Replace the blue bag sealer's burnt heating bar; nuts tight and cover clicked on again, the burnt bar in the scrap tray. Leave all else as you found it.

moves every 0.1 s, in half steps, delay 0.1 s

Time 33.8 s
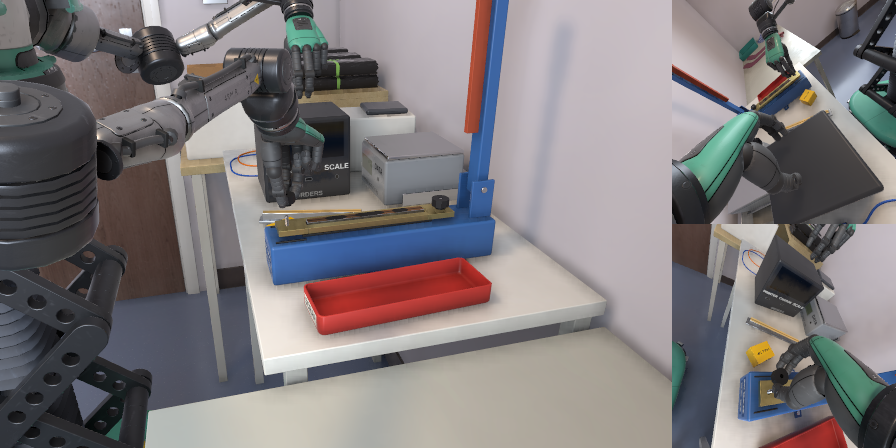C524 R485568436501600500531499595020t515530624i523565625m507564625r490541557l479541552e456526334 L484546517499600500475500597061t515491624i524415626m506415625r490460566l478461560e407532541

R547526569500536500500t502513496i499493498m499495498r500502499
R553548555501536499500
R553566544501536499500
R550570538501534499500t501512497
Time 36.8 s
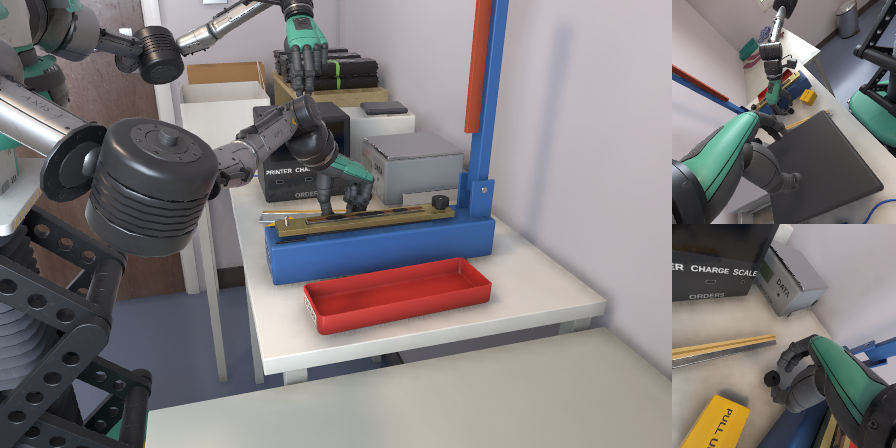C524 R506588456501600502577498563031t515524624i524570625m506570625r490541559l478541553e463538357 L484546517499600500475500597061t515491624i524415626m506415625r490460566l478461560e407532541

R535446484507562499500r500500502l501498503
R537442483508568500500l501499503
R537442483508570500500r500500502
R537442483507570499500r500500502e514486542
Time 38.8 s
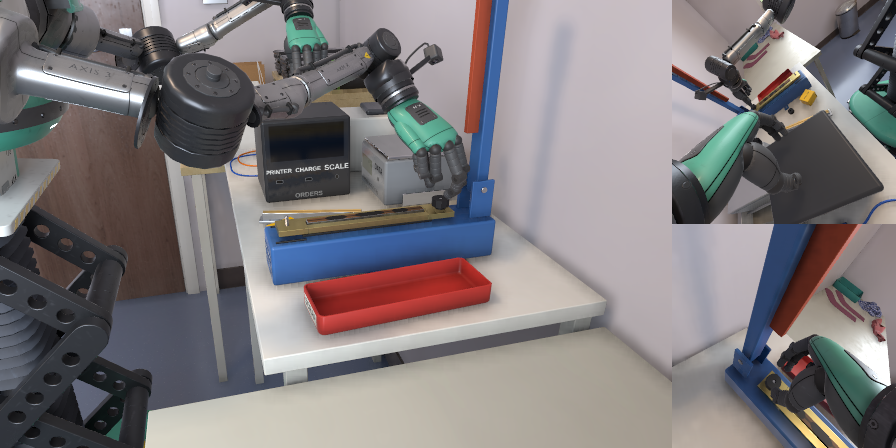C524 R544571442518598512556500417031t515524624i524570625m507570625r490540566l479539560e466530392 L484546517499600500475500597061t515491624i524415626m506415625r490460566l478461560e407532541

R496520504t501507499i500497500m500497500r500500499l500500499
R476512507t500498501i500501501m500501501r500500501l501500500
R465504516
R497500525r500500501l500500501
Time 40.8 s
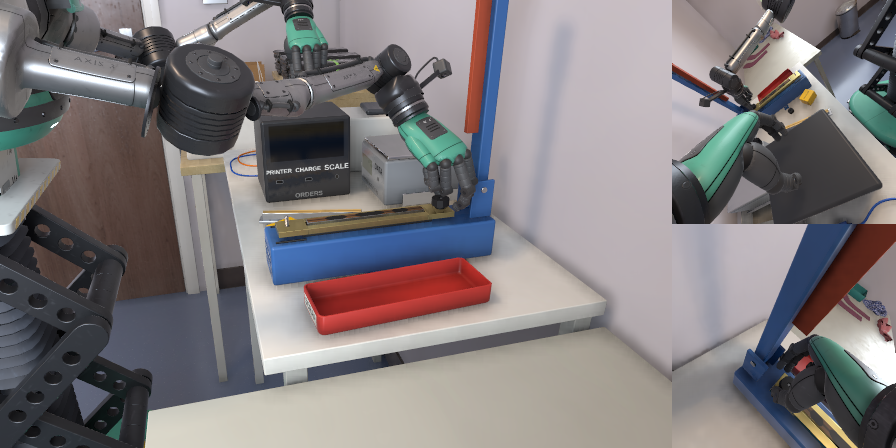C524 R548575442518598512556500417029t516524624i523567625m506569625r490540566l478539560e466529394 L484547518499600500475500597061t515491624i524415626m506415625r490460566l478461560e406532541

R438502489t495507500
R465500530
R499500555t500501500
R537498554
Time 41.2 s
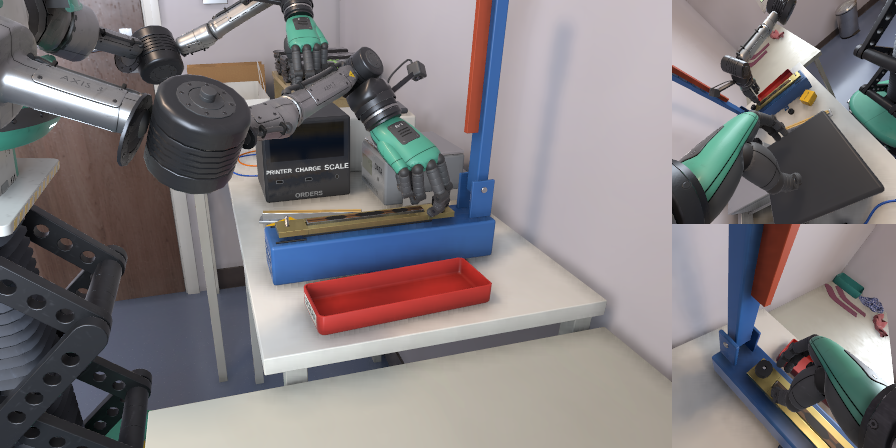C524 R538575441519597513556500417030t514525625i524570626m506569626r490540566l478539560e466532388 L484546517499600500475500597061t515491624i524415626m506415625r490460566l478461560e407532541

R560498542
R555500510i500489499
R537500477i500496499m501494498
R501500450
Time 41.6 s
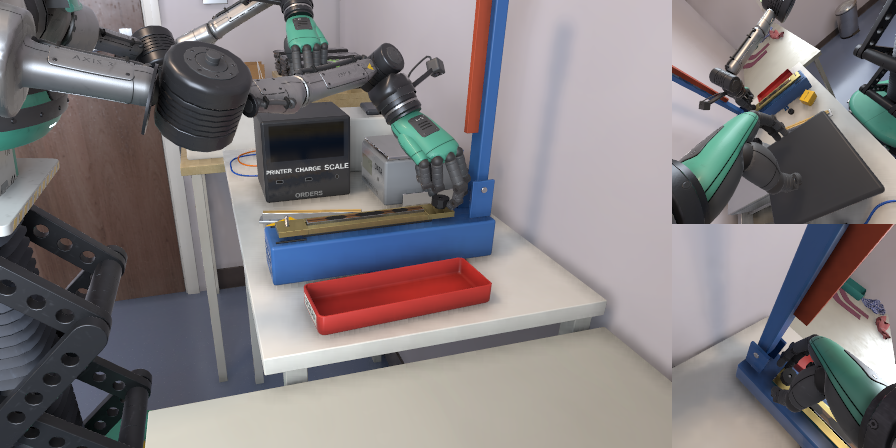C524 R547575446518598512555500417031t515524624i524570626m506572626r490540566l478539560e465527399 L484546517499600500475500597061t515491624i524415626m506415625r490460566l478461560e407532541

R466498444i501504500
R442500462e507532419
R439500488t495506499
R465500530t498505500
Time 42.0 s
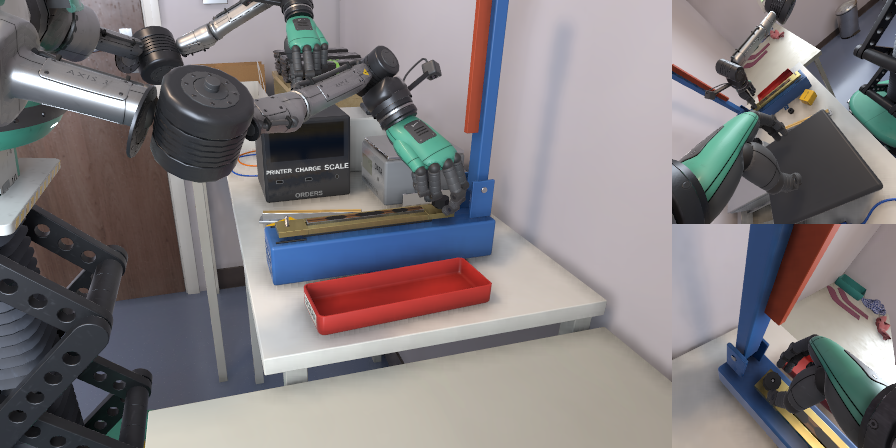C524 R542575438519597513556500417033t516521625i524569625m506569625r490540566l478539560e467532385 L484547517499600500475500597061t515491624i524415626m506415625r490460566l478461560e406532541

R499500555t500501500
R536500555
R560500542
R557500511i500490500
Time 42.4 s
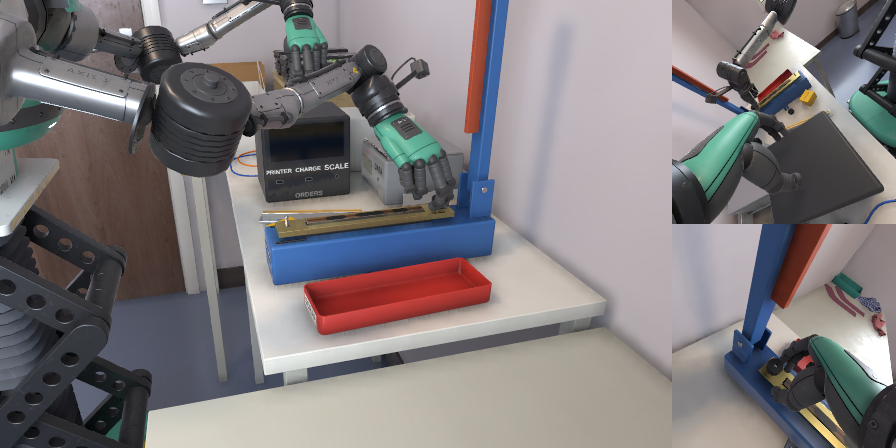C524 R541575444518598512555500416034t515525624i523578626m506569625r490540566l478539560e466531393 L484546517499600500475500597061t515491624i524415626m506415625r490460566l478461560e407532541

R538500479i500495500m501494500
R501500450i500499500
R466500441e515534402
R442500462i500503500m500501500
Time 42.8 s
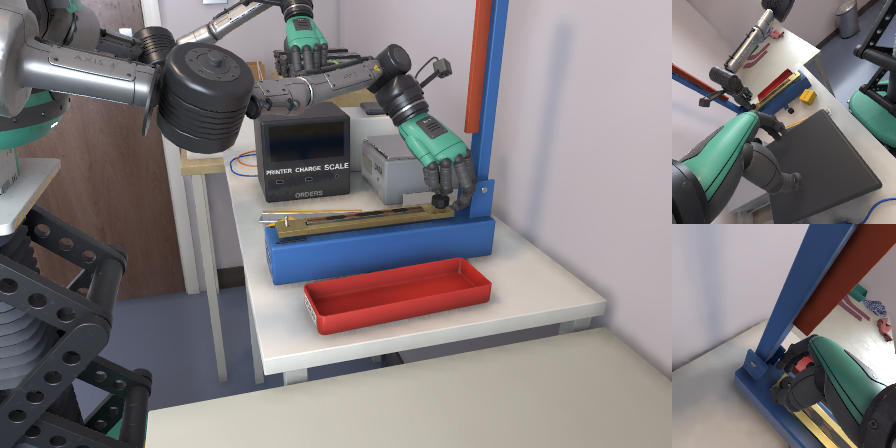C524 R547574441518597513556500417032t519521625i524568625m507569626r490540566l478539560e467530389 L484547518499600500475500597061t515491624i524415626m506415625r490460566l478461560e406532542

R439500488t495506499m500501500
R463500528t498505499
R499500555t499501500
R537498554
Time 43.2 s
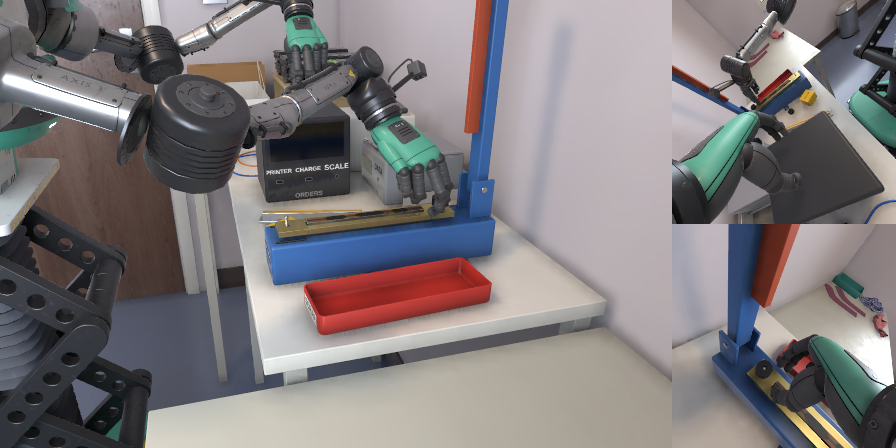C524 R538575441518597513556500417030t515524624i523570625m507569626r490540566l478539560e466532388 L484546517499600500475500597061t515491624i524415626m506415625r490460566l478461560e407532541

R561498541
R555500510i501490499
R535500479m500494499
R501500450t501500500i500499500m500496499
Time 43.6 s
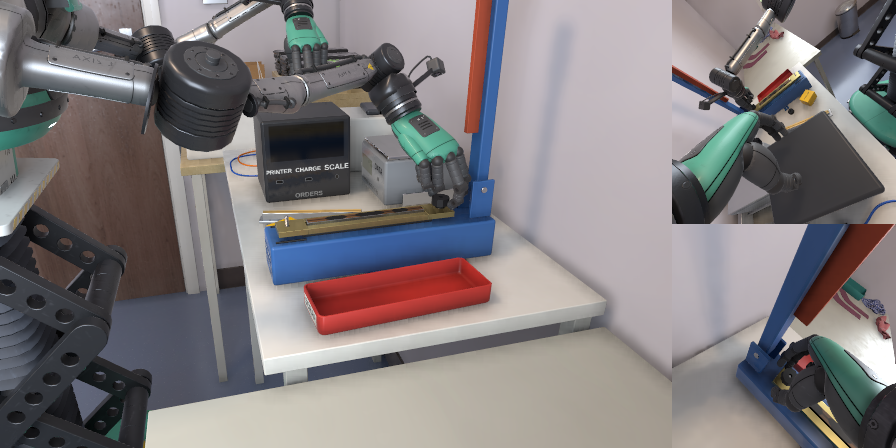C524 R548575446517598512555500417030t514524624i523568625m506571626r490540566l478539560e466527398 L484547517499600500475500597061t515491624i524415626m506415625r490460566l478461560e406532541

R467500442m500499500e516534404
R443502461t500501500
R439502488t495507499
R465498530
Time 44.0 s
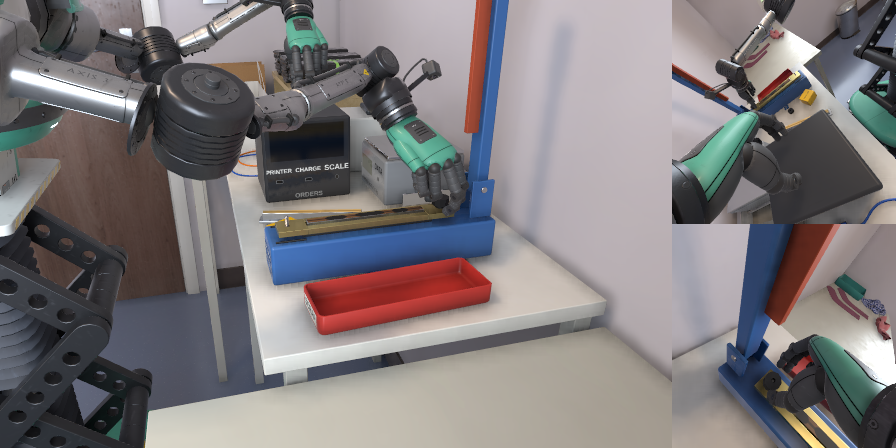C524 R542575438519597513556500417033t517520625i524569625m506569626r490540566l478539560e467532385 L484547517499600500475500597061t515491624i524415626m506415625r490460566l478461560e406532542

R497498557
R536498555t500499500
R560498542t500499500
R557500511i501490499
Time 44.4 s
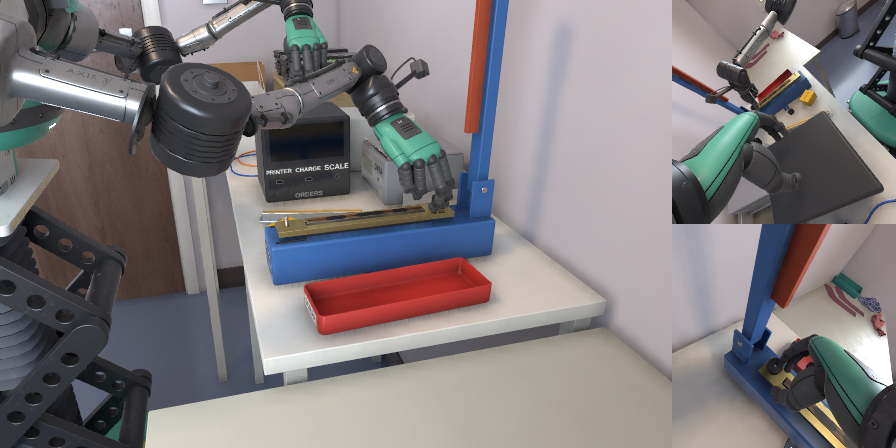C524 R541575444518598512554500416034t515525624i523578626m506570626r490540566l478539560e466531392 L484546517499600500475500597061t515491624i524415626m506415625r490460566l478461560e407532541

R538502479
R501500450i500499500m500496499
R466500441i501505501m500499499e514534404
R442502462e507530419
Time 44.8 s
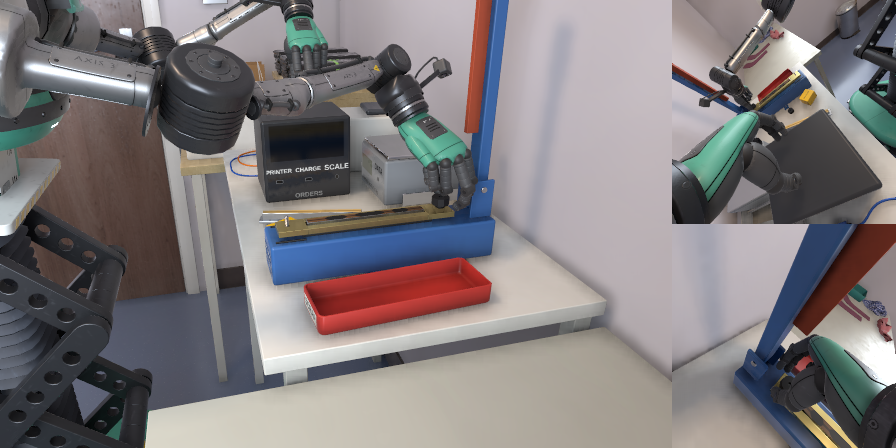C524 R548574442518598512556500417029t515524624i523567625m506569626r490540566l478539560e467529394 L484547518499600500475500597061t515491624i524415626m506415625r490460566l478461560e406532542

R439502488t495507499i500501500m500501500
R465500530
R499498555t500502500
R536498555
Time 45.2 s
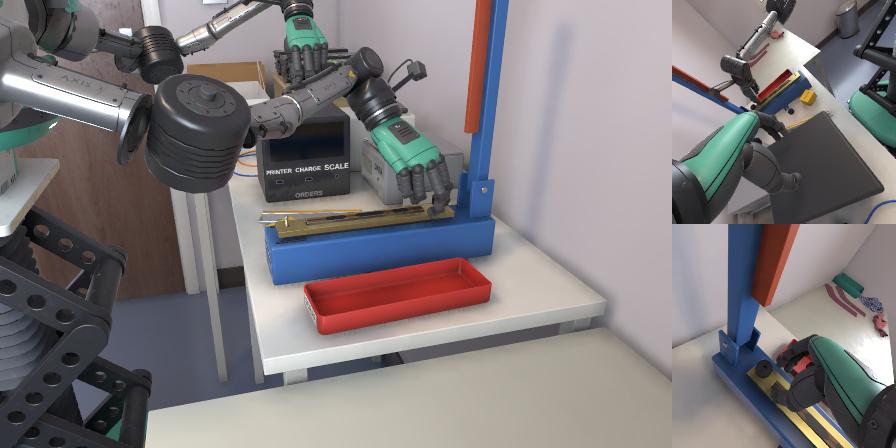C524 R538575442518597513556500417030t514525624i524570625m506569625r490540566l478539560e466532388 L484546517499600500475500597061t515491624i524415626m506415625r490460566l478461560e407532541

R560498542t501500500
R557500511i501490499
R537502483m501494499
R500500475i500499500m500496499
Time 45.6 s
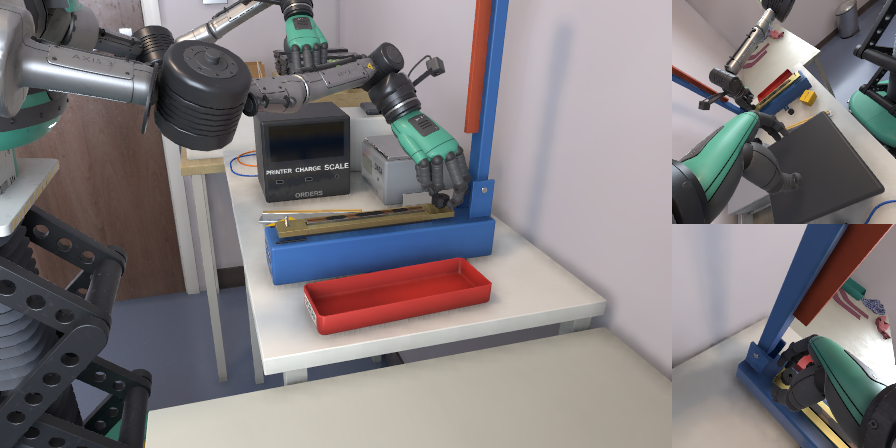C524 R547575446518598512555500417031t515525624i524570625m506572626r490540566l478539560e465526400 L484546517499600500475500597061t515491624i524415626m506415625r490460566l478461560e407532541

R470500482m500499500
R472500492i500503500
R489500497i500501500
hold
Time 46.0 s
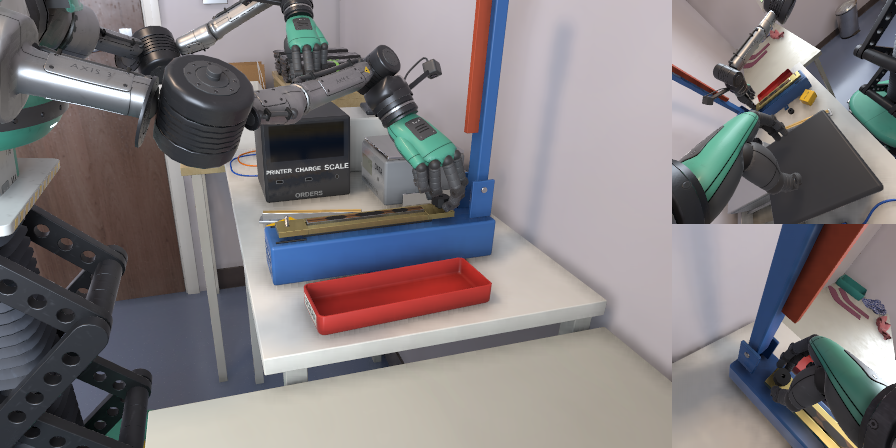C524 R544575443518597513556500417029t515525624i524569625m506569625r490540566l478539560e466530392 L484546517499600500475500597061t515491624i524415626m506415625r490460566l478461560e406532541

hold
hold
R477498506
R463498514
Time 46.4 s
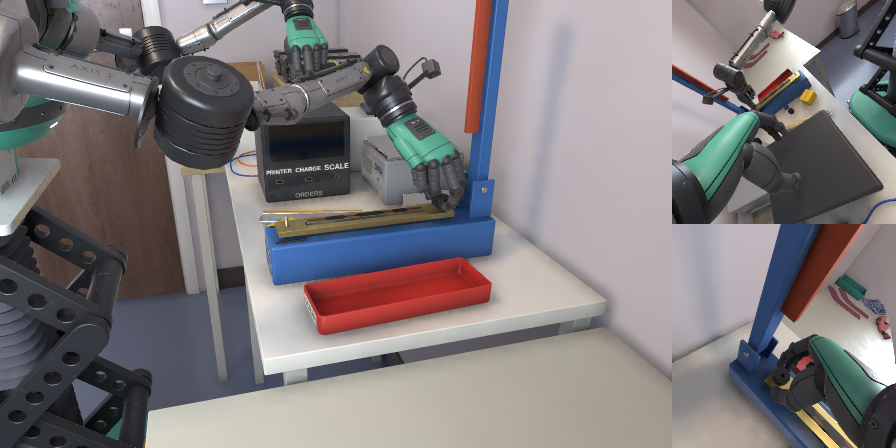C524 R544575443518598512556500417029t515525624i524569625m506569625r490540566l478539560e466530392 L484547517499600500475500597061t515491624i524415626m506415625r490460566l478461560e407532541

R497500525500500503500
R540500528i498491499
R550500510i499490499
R535500479i499496499m501494498
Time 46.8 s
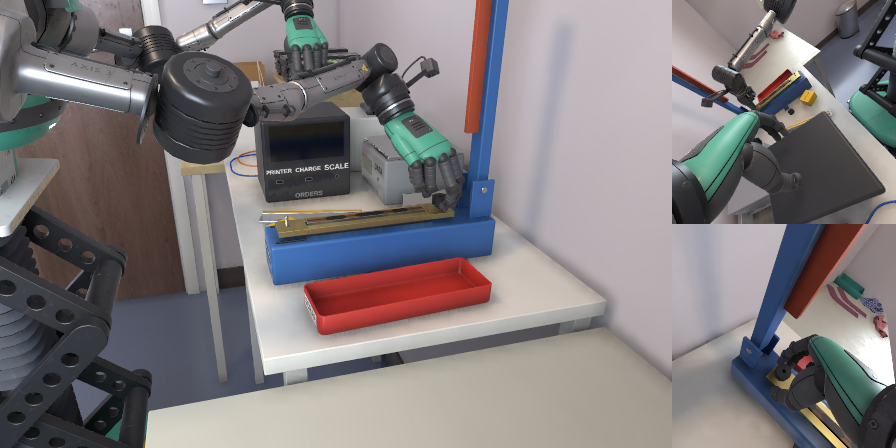C524 R544574445517598512555501416033t515525624i524571626m506575626r490540566l478539560e465528397 L484546516499600500475500597061t515491624i524415626m506415625r490460566l478461560e407532541

R501500450i501500500m500496499e517516432
R466500441i501503501m500499500
R436498456
R429496478t493507499m500501500
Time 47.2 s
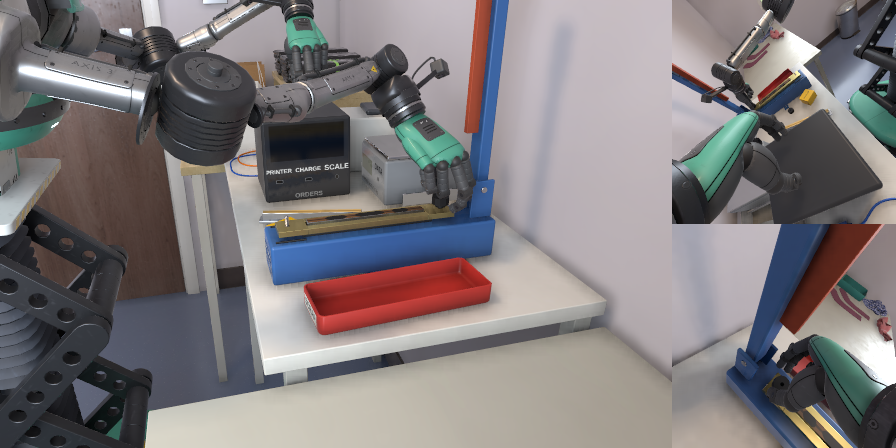C524 R545575440517598513556501417035t521518625i524568625m506569625r490540566l478539560e467530389 L484547518499600500475500597061t515491624i524415626m506415625r490460566l478461560e406532542

R465494519
R510498547t499501500
R544500552
R561500544
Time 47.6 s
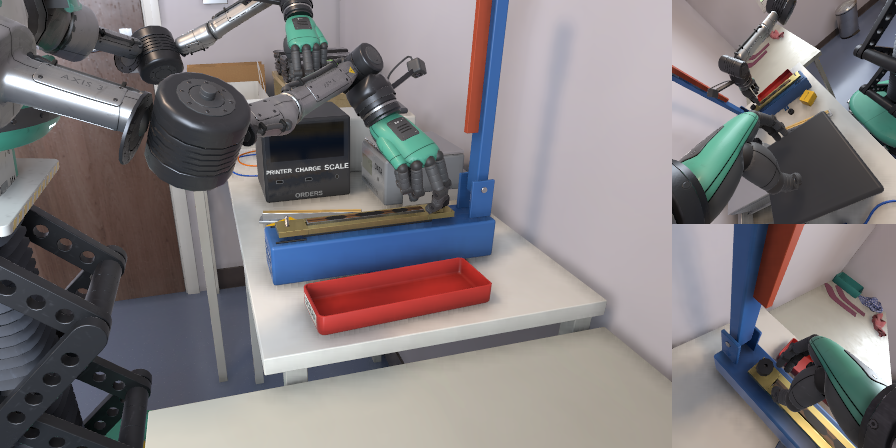C524 R538574441517598513555501417029t514525624i524569626m506569625r490540566l478539560e467533387 L484546517499600500475500597061t515491624i524415626m506415625r490460566l478461560e407532541

R555498527i500496499e493450572
R537498500e500466525
R508498472m500498500
R479498453
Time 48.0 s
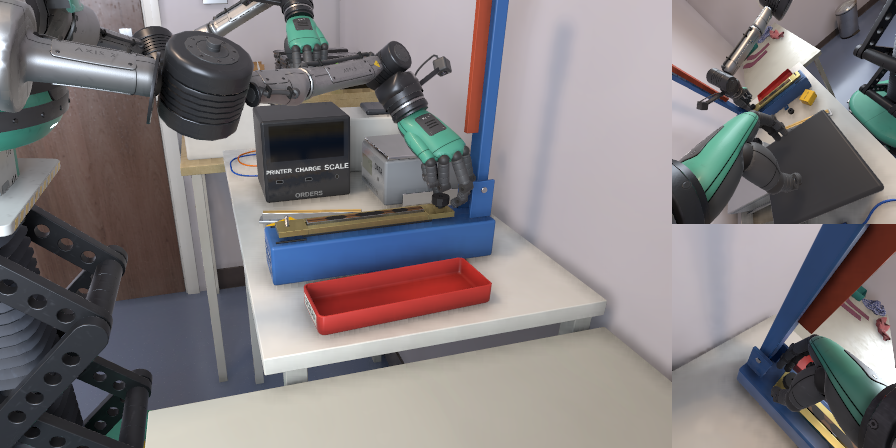C524 R548574446516598512555501417028t514525624i522565625m506570625r490540566l478539560e466524400 L484547517499600500475500597061t515491624i524415626m506415625r490460566l478461560e407532541

R454502449i501503500
R440502461500500500500i500501500
R439500479
R470498516
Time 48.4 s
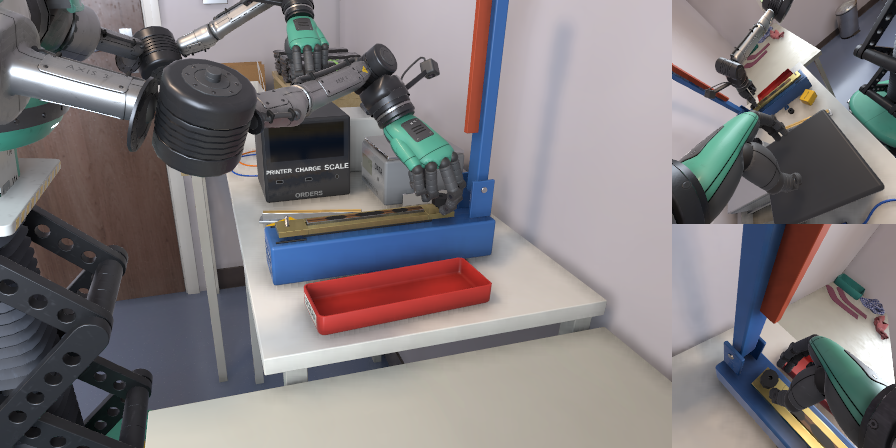C524 R540574437518598513555501417031t515523625i524569625m506569625r490540566l478539560e468531383 L484547517499600500475500597061t515491624i524415626m506415625r490460566l478461560e407532541

R512498542
R546500551
R562500545
R557498528i500496500
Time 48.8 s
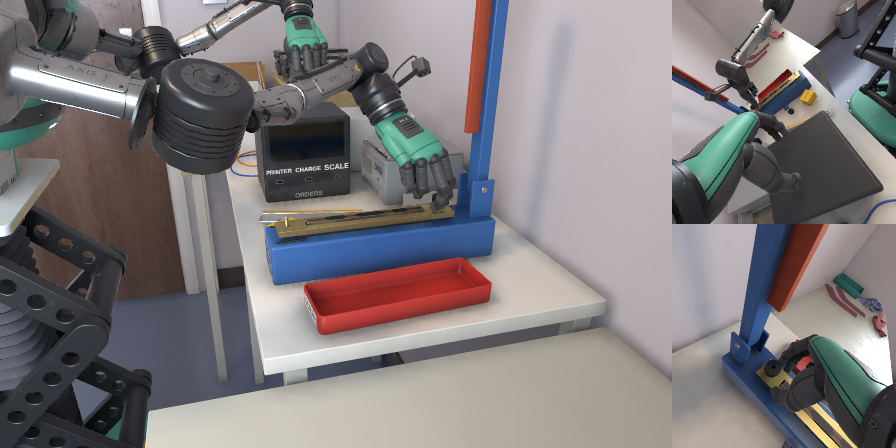C524 R541574443517598512555501416032t515524625i523573626m506569625r490540566l478539560e467529390 L484546517499600500475500597061t515491624i524415626m506415625r490460566l478461560e407532541

R537498500
R508498472m500498499
R479500453e519524415
R453502448i501503500e516530398
